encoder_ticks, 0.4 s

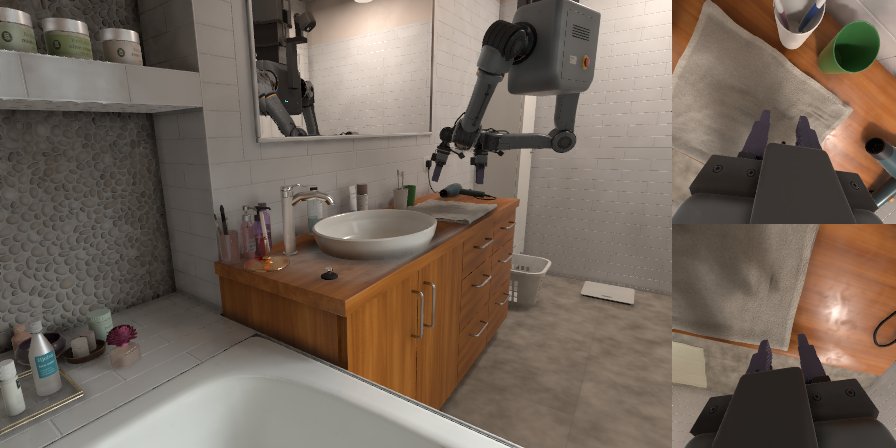R joints 2 16 -40 106 65 -105 -64, 358 -165 304, 0 0 -100, 65 -76 0, 39. L joints 28 -8 -58 68 78 -95 18, 484 8 325, 20 17 -97, 64 -77 0, 39. Torso joints 599. Base. Camera -687 1492 544, 78 -59 -23, -61 -79 -3
2066,2232,1596,3252,2784,851,1325,39,2362,1962,1384,2819,2937,972,2254,39,599,0,0,2048

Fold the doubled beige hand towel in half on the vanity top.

2067,2233,1595,3251,2783,851,1327,39,2361,1961,1386,2819,2936,973,2253,39,599,23,64,1898
